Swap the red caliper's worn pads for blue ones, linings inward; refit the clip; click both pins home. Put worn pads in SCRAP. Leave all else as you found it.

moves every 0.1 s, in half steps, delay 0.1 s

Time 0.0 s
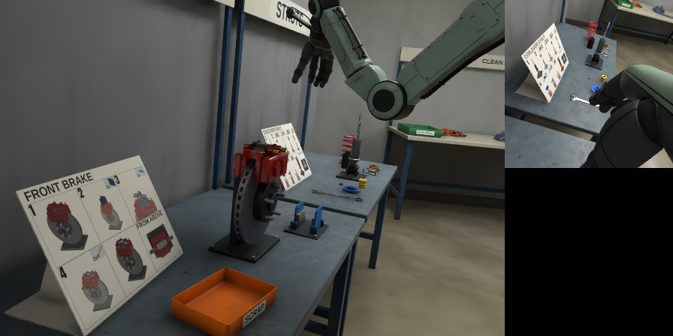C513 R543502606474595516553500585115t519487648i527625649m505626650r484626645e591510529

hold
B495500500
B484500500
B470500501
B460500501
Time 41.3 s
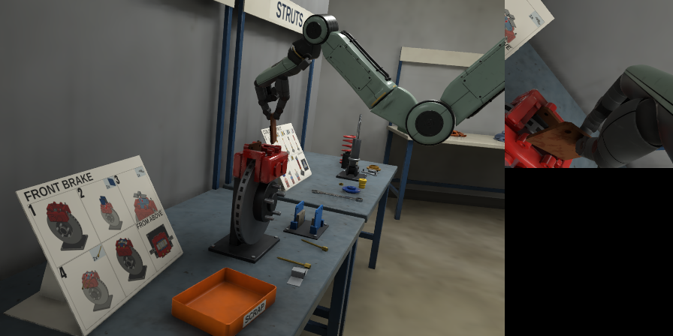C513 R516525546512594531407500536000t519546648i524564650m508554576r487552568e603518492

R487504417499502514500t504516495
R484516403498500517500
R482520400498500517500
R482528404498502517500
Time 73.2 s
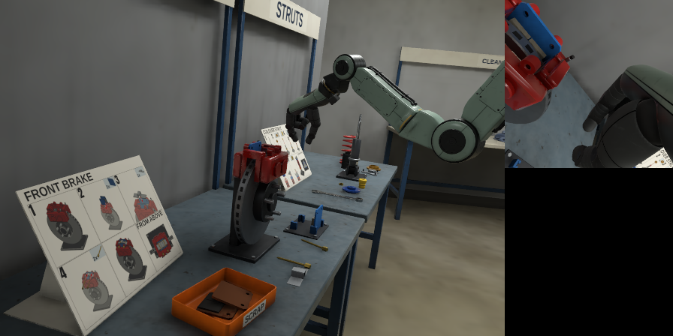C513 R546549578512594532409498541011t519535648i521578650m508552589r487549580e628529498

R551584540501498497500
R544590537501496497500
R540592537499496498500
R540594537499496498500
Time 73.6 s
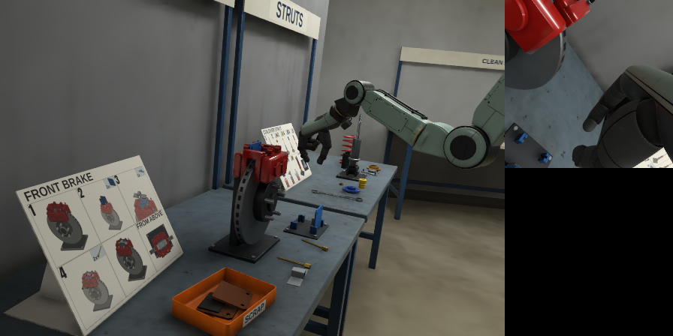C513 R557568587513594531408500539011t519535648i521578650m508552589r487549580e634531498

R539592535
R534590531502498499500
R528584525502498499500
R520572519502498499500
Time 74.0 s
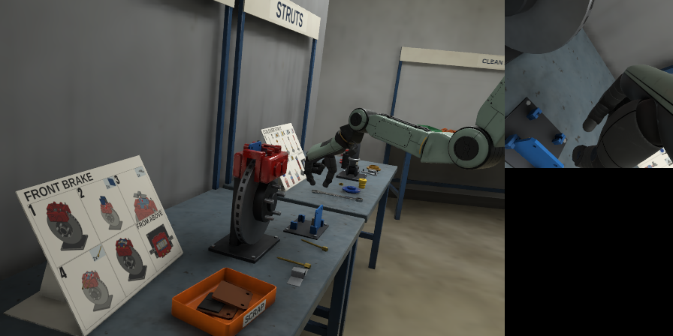C513 R565589595514594531407501537011t519535648i521578650m508552589r487549580e637531500

R510562510
R505550504
R500542500
R499538498
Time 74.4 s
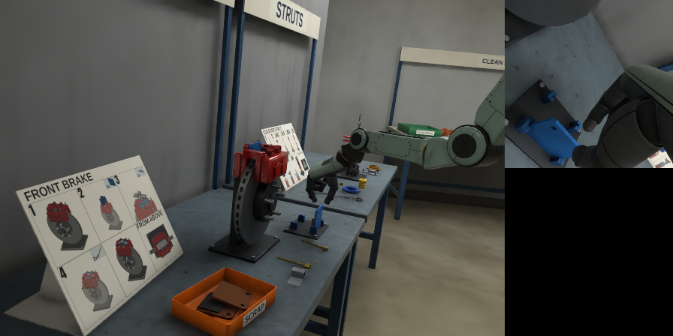C513 R567602597514594531407501536011t519535648i521578650m508552589r487549580e636530502

R499534498
R499520498
hold
hold
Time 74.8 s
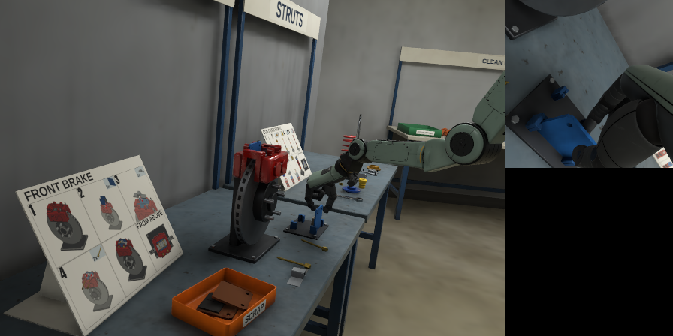C513 R567608597514594532407501536011t519535648i521578650m508552589r487549580e636530503

hold
Rt500503500i500496500
Rt500504500i500495500
Rt500504500i500495500
Rt501504500i501494500
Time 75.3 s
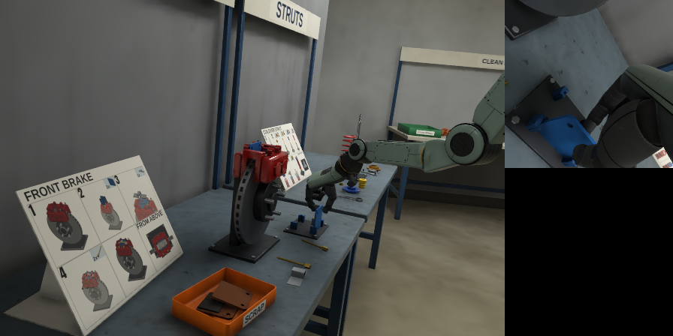C513 R567607597513594532407501536006t519538648i521574650m508552589r487549580e636530503

Rt501504500i501495500
Rt500504500i501494500
Rt500504500i501494500
Rt500504500i501494500
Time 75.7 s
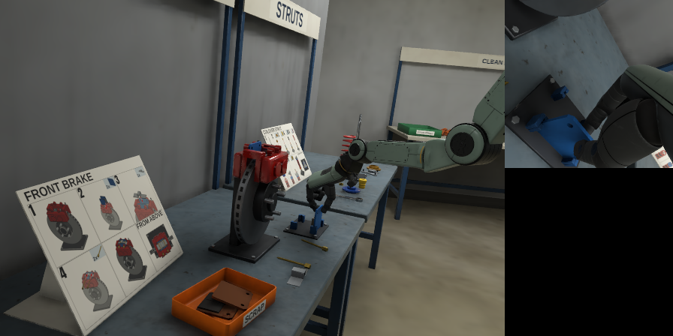C513 R567607597513594532407501536000t520543649i522568651m508552589r487549580e636530503

Rt500504500i500497500
Rt500503499i500495498
Rt500508497i501490496m500500497r500500497
Rt501513495i503485494m500500496
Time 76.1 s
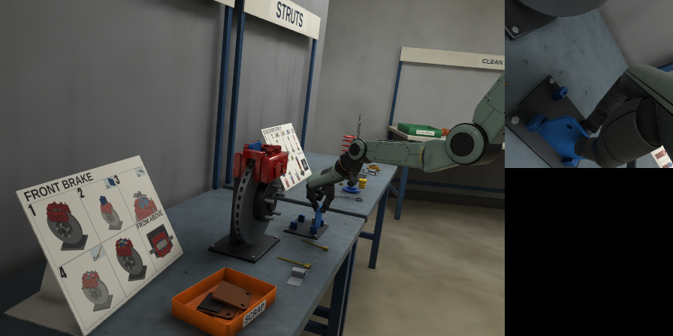C513 R567607597513594532407501536000t520544649i522565651m508552589r487549579e636530503

Rm500500496r500500496
Rt501513496i502485495m500500496r500500497
R500496500m500500496r500500497
R500494500i503485494m500500496r500500497
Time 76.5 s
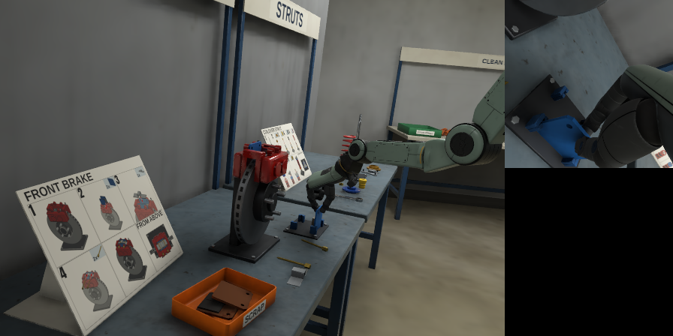C513 R567607597513594532407501536000t520546648i522564651m508552584r487549575e636530503

R500482500m500500496r500501497
R500462500m500500496r500501497
R500450500
R502448499m500501497r500501497
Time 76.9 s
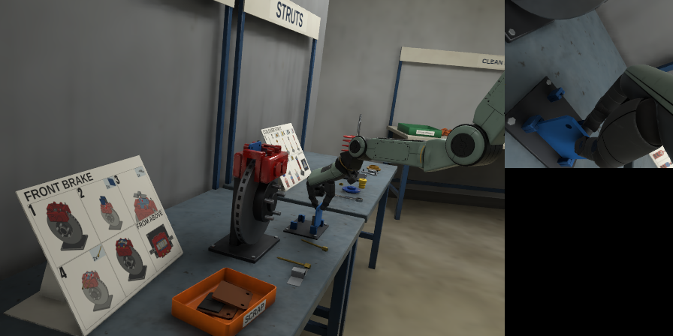C513 R567602597513594532407501536000t520545648i523564650m508552578r487550571e637531502

R502462499
R500482500
Rt503513496i501486495m500501499r500501499
hold
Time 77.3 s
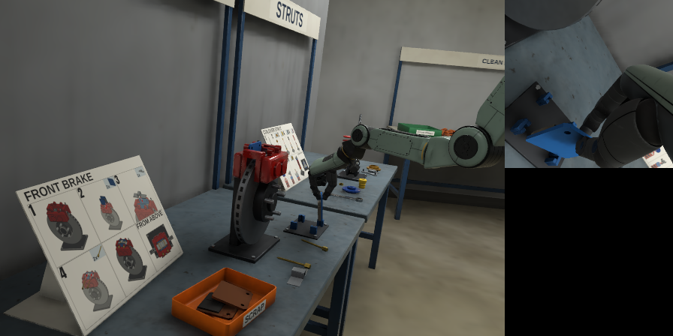C513 R567596597513594532407501536000t519546648i523564650m508553576r487551568e637531501

hold
R499474498
R496448498
R491422496500502500500
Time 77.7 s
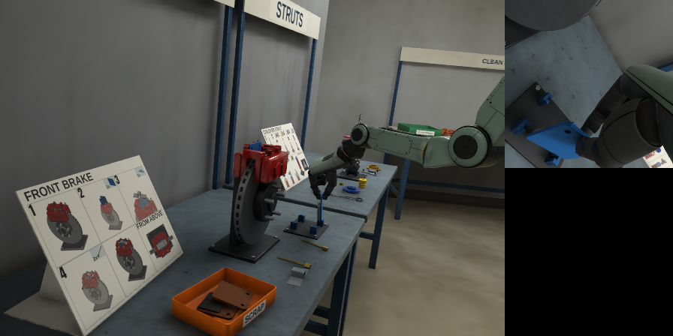C513 R567593597513594532407501536000t519545648i522564650m508554575r487552568e637531501

R483406491498504501500
R471398486499506503500
R464398481499506503500
R458398478499508503500
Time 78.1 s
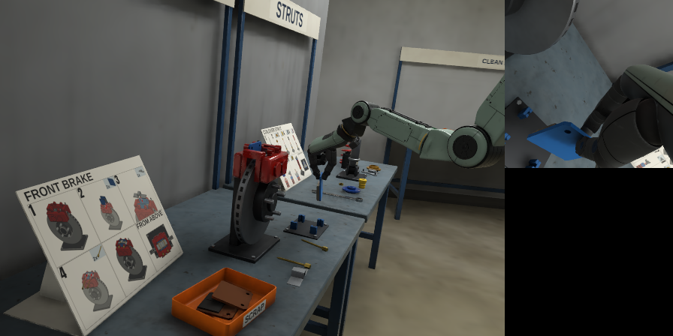C513 R562573594513594531408499539000t519545648i522564650m508554575r487552568e635530501

R455398477500510504500
R455400477499510505500
R455400477499508505500
R453402474500508504500
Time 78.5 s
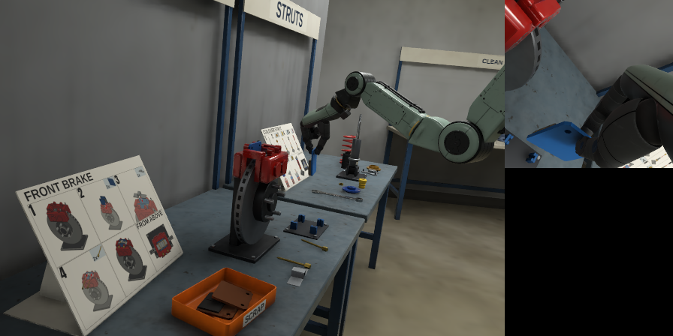C513 R553551589511595530411496545000t519545648i522564650m508554575r487552568e628527503

R450406469500510504500
R446416457499510505500
R442428448499510505500
R439446438500510504500
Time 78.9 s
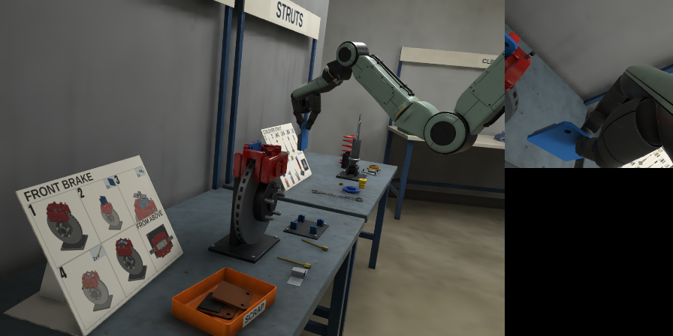C513 R542532581509595529415492551000t519546648i522564650m508554575r487552568e618523503

R437460430500508504500
R438478425500508504500t504513495
R439486422500508504500
R441494421499508505500
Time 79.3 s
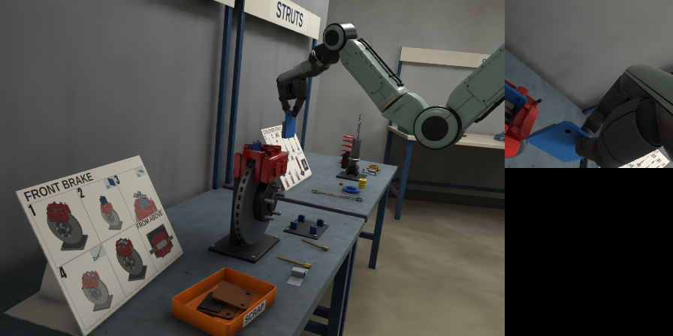C513 R528525566508595529419489557000t519546648i522564650m508554575r487552568e610521496

R446498425500506504500
R459508440499504503500
R476516458
R491512480
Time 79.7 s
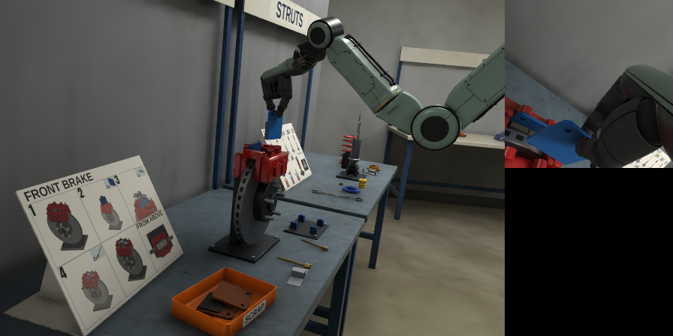C513 R517526551507596528422487561000t519545648i522564650m508554575r487552568e606521490

R499504494
hold
hold
R502500499499496503500
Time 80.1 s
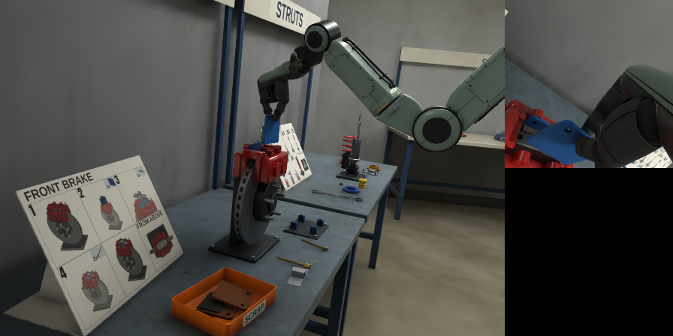C513 R517528549507596528422488561000t519545648i522564650m508554575r487552568e606521489

R503502501499492505500
R503504501499490505500
R503504501499488505500
R504506500499488505500
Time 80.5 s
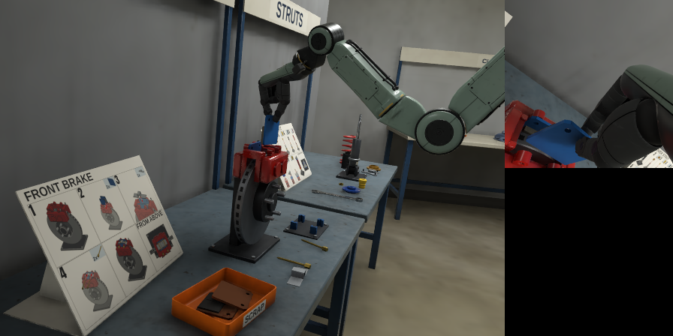C513 R517529549502596527418486556000t519545648i522564650m508554575r487552568e610523490

R503506501498490504500
R502508499
R502512499
R501508502
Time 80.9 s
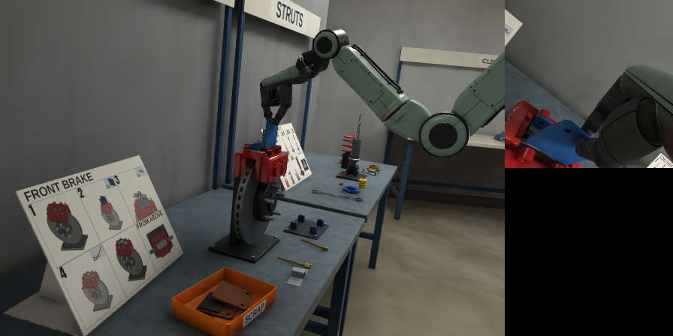C513 R517531549498596526416485551000t519545648i522564650m508554575r487552568e612524490

R502502503
R503500505
R505502504
R503504501503500501500
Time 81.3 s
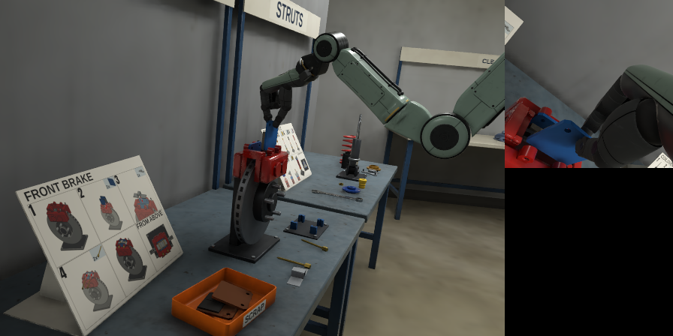C513 R517532550498596526416485551000t519545648i522564650m508554575r487552568e613525490

R500508496504500500500
R497510490508500498500
R495508487511500496500
R499506487509500495500
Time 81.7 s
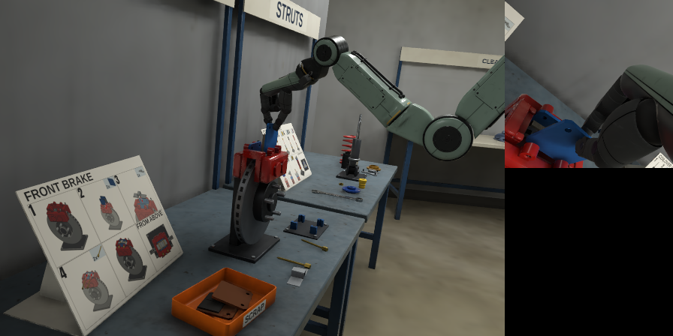C513 R517535549500595531415483551000t519545648i522564650m508554575r487552568e614526488

R506502490505500497500
R508500493
R507500496
R503502498
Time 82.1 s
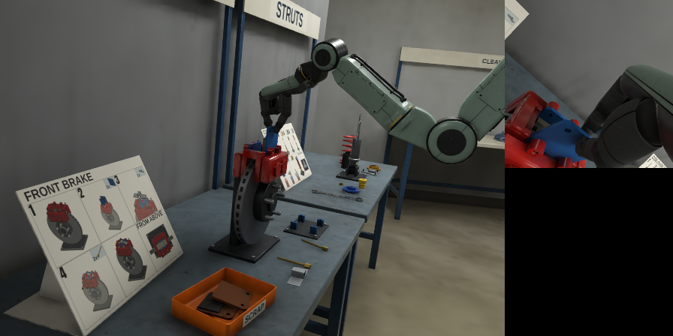C513 R518536548501594534415483550000t519545648i522564650m508554575r487552568e615527486

R502504499
R500506500
R498506501t504514496i502487495
R500504500
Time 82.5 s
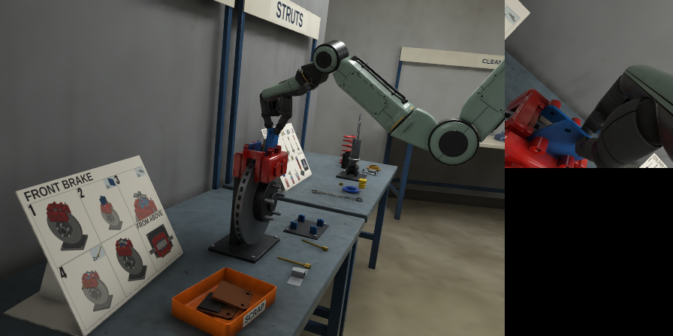C513 R518537548501594534415483550000t519545648i522564650m508554575r487552568e615527486

hold
hold
hold
R498510501501500497500
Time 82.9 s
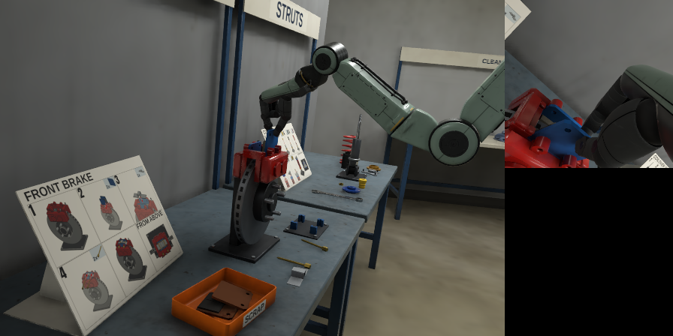C513 R518538548501594534415483550000t519546648i522564650m508554575r487552568e615527486

R497522502501500495500
R497528502
R497530499
R502532499
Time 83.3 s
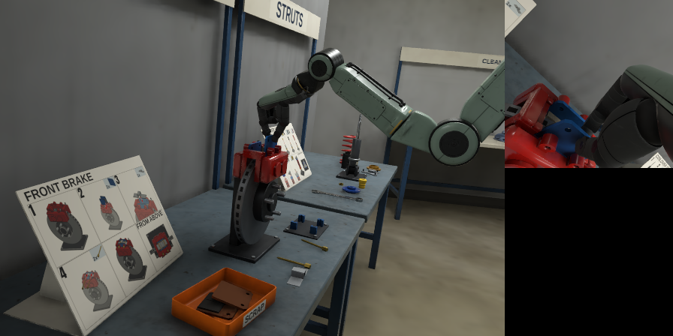C513 R517544548504594534415485550000t519546648i522564650m508554575r487552568e616528485

R502526499
R502520499
R500510500
R500504500
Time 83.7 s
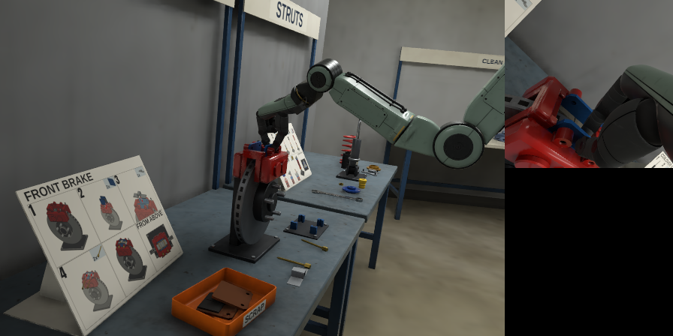C513 R517549548504594534415485550000t520546648i522564650m508554575r487552568e618529484

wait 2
R502500499t504510497i502490497
Rt501503499i500497499
Rt500499500i500500499
Ri500500499
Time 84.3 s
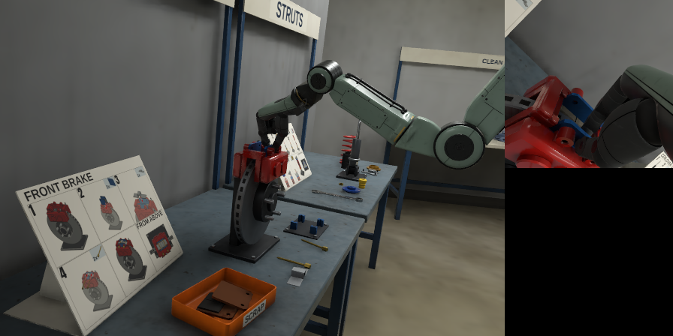C513 R518549548503594535415485550000t519545648i522565651m508554575r487552568e618529484

Rt500499500i500501500
R500500500
Rt500497500i499503500
Rt500494500i499508499m500498503r500499503
Rt501490500i499511499m500499505r500498507
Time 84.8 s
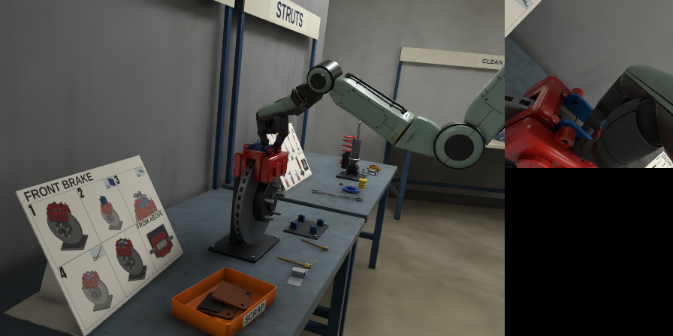C513 R518549548503594535415485550000t519542648i522568650m508554575r487552568e618529484

Rt500489500i498512500m500499509r500497508
Rt500492500i499508500m500500508r500498507
Rr500499505
Rt500497500m500500503
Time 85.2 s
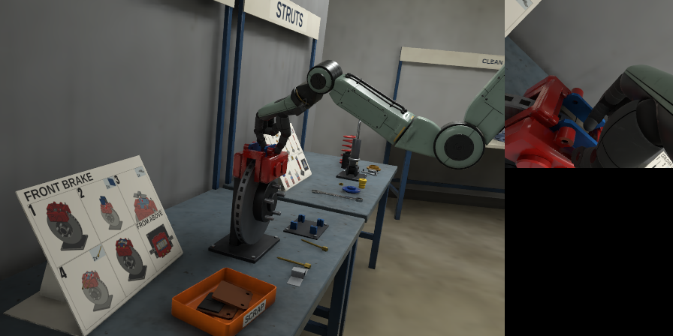C513 R518549548503594535415485550016t519531648i520581650m508552585r487548577e618529484

Rm500500503
R500498500
R504482500498506504500t501498501m500500502
R508462498496512509500t501500500
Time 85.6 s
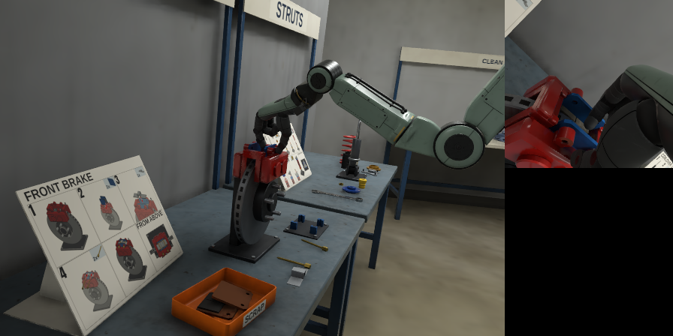C513 R518548548503594534416484552019t519529648i520581650m508552589r487548579e618529484

R513450495495516512500t500502500
R521448488492520514500
R535464473491524517500
R548486459491526517500
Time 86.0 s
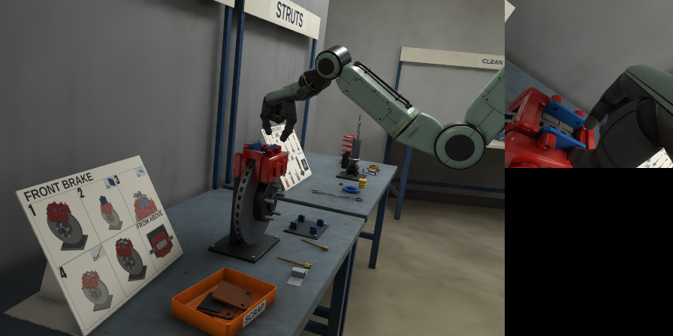C513 R522538545497596529427478564017t519531648i520581650m508552589r487548579e619530483

R557504447489528518500
R563514441490528519500
R560526443490528519500
R554538449489528518500
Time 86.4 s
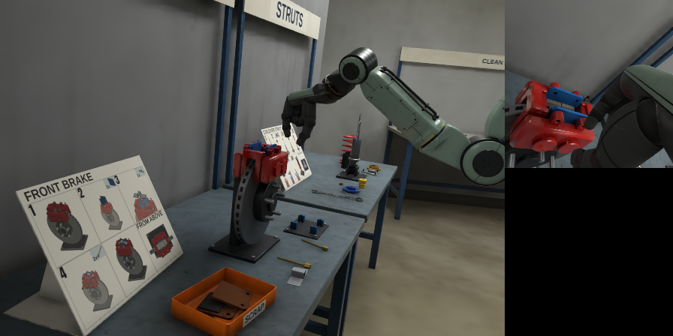C513 R535540532487597523446474580017t519531648i520581650m508552589r487548579e633536475

R541552456489528518500
R531562462489528520500
R522574467489528520500
R516582472490528519500
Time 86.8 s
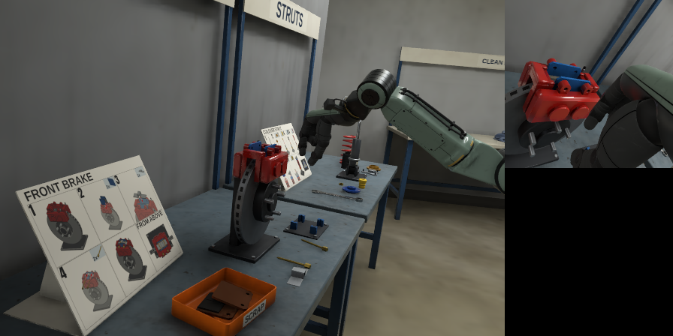C513 R542553524477595519468474591017t519531648i520581650m508552589r487548579e647539469

R511588475489528518500
R508590477488528519500
R508590477489528520500
R509590476490528519500
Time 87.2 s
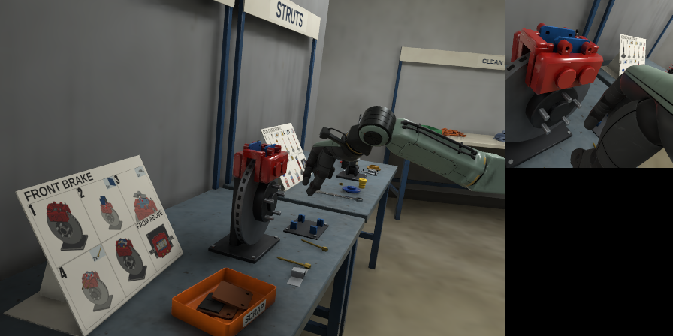C513 R544573518467593517492480598017t519531648i520581650m508552589r487548579e654540467

R509588476491528521500
R509590476490528522500
R509590476489528520500
R508588477489528520500
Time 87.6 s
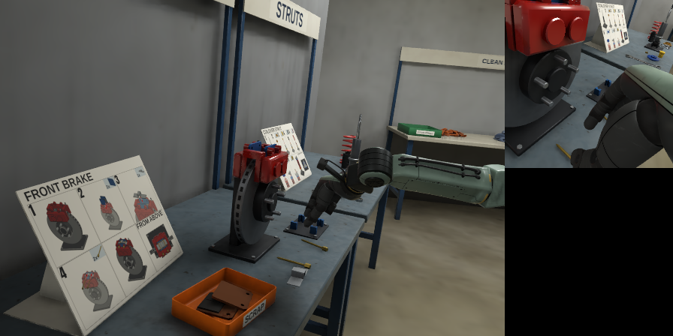C513 R546593513456588519516487598017t519531648i520581650m508552589r487548579e655540466

R508584477490526519500
R509580479489524518500
R506562483492520514500
R504542486494514510500
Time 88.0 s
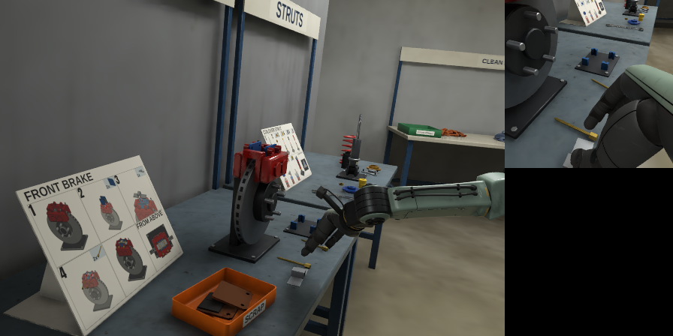C513 R547610509448583522535497594017t519531648i520581650m508552589r487548579e651540466

R503522494
hold
hold
R500478500
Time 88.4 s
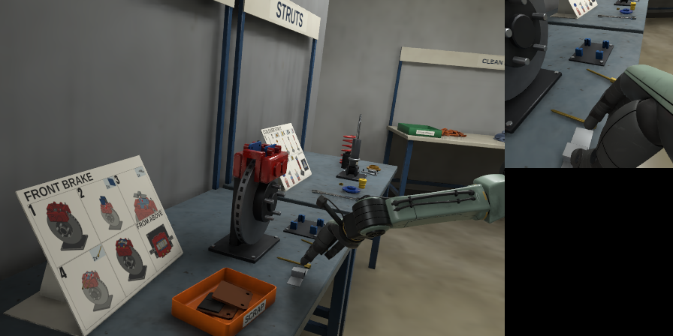C513 R547613508447582522537499593017t519531648i520581650m508552589r487548579e650540466

R500456500
R500434500
R500418500
R498412501
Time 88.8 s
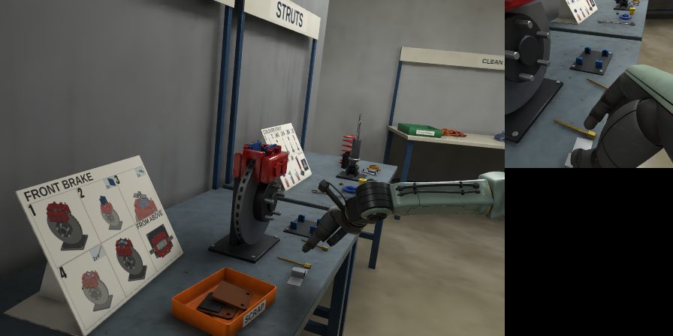C513 R547599508447582522537500593017t519531648i520581650m508552589r487548579e654540466

R498416501
R500432500
R500450500500502500500
R498474501
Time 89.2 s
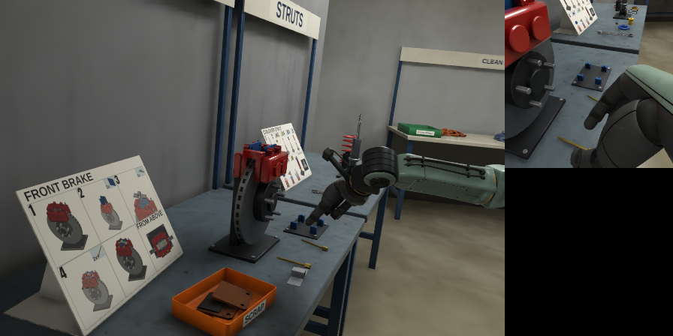C513 R547584508447582522538500593017t519531648i520581650m508552589r487548579e655540466

hold
hold
hold
hold
hold
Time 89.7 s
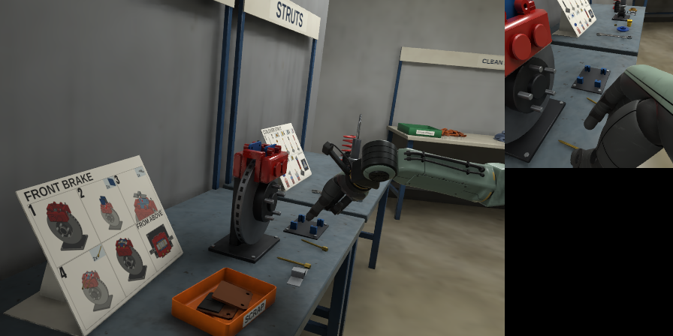C513 R547583508447582522538500593017t519531648i520581650m508552589r487548579e655540466

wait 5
R500522500500498500500t500496500i499504500
R500546500
R500566500500498500500
R500580500500496500500
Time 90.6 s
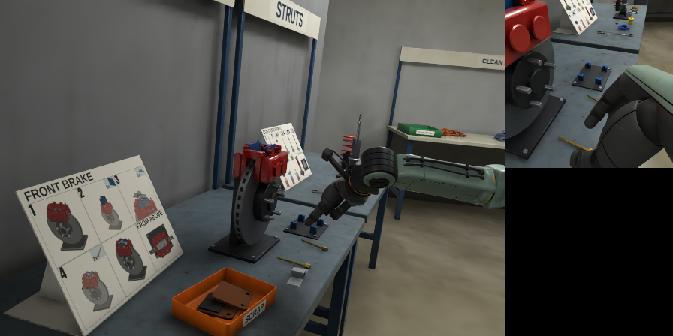C513 R547589508447582521537500593022t519528649i520585650m508552589r487548579e655540466

R502586499498496501500
R502582499498496501500
R502568499500496500500
R500550500
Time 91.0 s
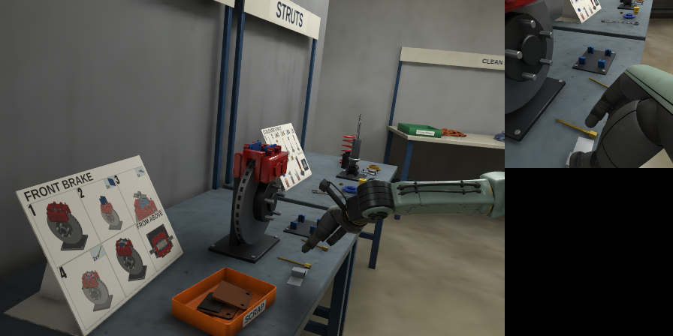C513 R547608508446582520534500594023t519527649i520585650m508552589r487548579e653540466

R500526500
hold
hold
R502480499
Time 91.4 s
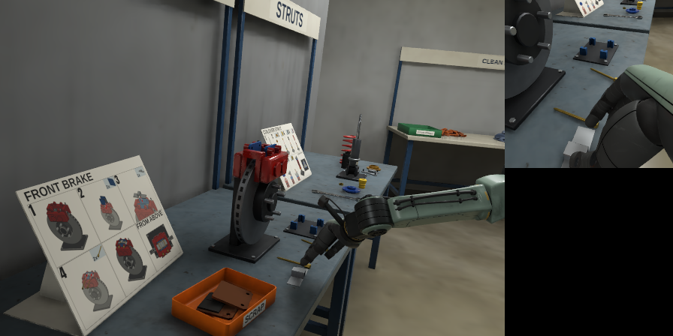C513 R547613508446582519534500594023t519527649i520585650m508552589r487548579e652540466

R500456500
R500432500
R500418500
R500412500
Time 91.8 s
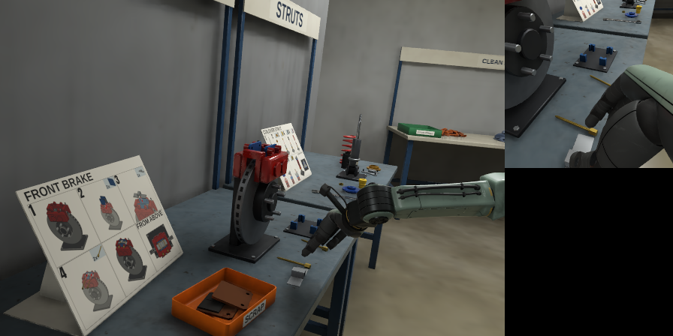C513 R547601508446582519534500594023t519527649i520585650m508552589r487548579e656540466

R498416501
R498432501
R498452501
R500474500
